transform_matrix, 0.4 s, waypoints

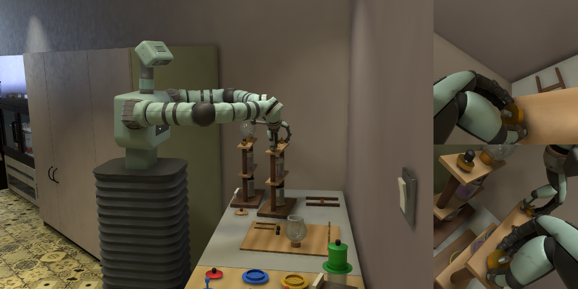R 579 -41 301, 0 0 -100, 8 100 -1, 24, tips 12 18 105, 18 55 106, 3 55 106. L 608 127 297, 0 0 -100, -88 -48 0, 29, tips 15 -17 104, 19 -58 105, 4 -59 104. Base. Camera 736 -1928 697, -20 96 -20, 98 20 -3
right matrix: -0.997 0.078 -0.002 0.579 0.078 0.997 -0.005 -0.041 0.001 -0.005 -1.000 0.301; gripper: 0.024; thumb: 0.012 0.018 0.105; index: 0.018 0.055 0.106; middle: 0.003 0.055 0.106
left matrix: 0.483 -0.876 0.001 0.608 -0.876 -0.483 -0.002 0.127 0.003 0.000 -1.000 0.297; gripper: 0.029; thumb: 0.015 -0.017 0.104; index: 0.019 -0.058 0.105; middle: 0.004 -0.059 0.104
base: 0.000 0.000 0.000

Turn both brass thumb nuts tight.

right matrix: -0.911 0.413 0.004 0.579 0.413 0.911 -0.005 -0.041 -0.006 -0.003 -1.000 0.301; gripper: 0.006; thumb: 0.016 0.049 0.093; index: 0.017 0.036 0.098; middle: 0.003 0.046 0.101
left matrix: 0.483 -0.875 -0.007 0.608 -0.875 -0.483 0.001 0.127 -0.004 0.006 -1.000 0.290; gripper: 0.027; thumb: 0.013 -0.021 0.104; index: 0.018 -0.058 0.105
